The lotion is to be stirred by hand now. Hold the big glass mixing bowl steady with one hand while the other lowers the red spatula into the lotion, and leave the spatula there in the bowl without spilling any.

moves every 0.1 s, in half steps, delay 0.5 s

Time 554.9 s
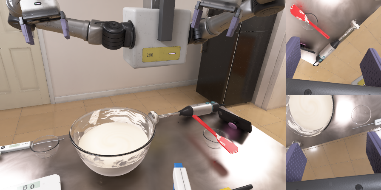C526 R433529404522592467403515479094e377519478 L552519404482598496418488556094e618496459

hold
R502504499500502500500 L502510506499496498500
R504512499 L505524513497492499500
R509524497500506500500 L509546526496482495500
R514538493500510500491 L512570540494474494491
R520552491501514497500 L515588550491466492500
R524562490501518497490 L516596554489464493490
R525570487501520497500 L516600554489462493500
R527572486501520497490 L516602552489462493490
R525574487499520498500 L518602551489462493500
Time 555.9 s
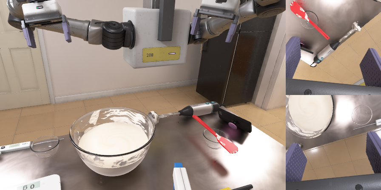C526 R435532403521592466403516482090e377519478 L553526408486599493413491549090e622497461

R525574487499520498490 L518602551488464496490e515512506
R524574490499520498500 L515602550486464496500
R524574490499520498490 L514602548484462497490
R519570489499518498500 L513602544484462497500
R516564492499516498500 L514604542483464500500
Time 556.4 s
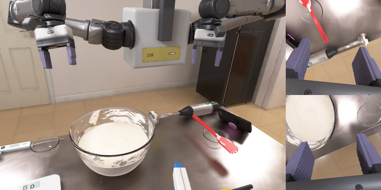C526 R441550400517592464402518498066e377519476 L557552422496598480402500518066e632500466

R513554494499514498500 L513598538484466501500
R511544496499512498500 L511588532485470501500e488560470
R507532496499510498500 L505566521489478499500e485548474
R503522497 L505544513492486501500e490536484
R501512497 L503524508496492499500
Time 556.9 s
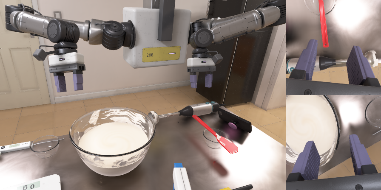C526 R447569397512591461403519515048e378521468 L561578434508594468401503486048e634506464

L501512504498496501500
R500500500500502500500
L500498500500500500500
L500498500
hold
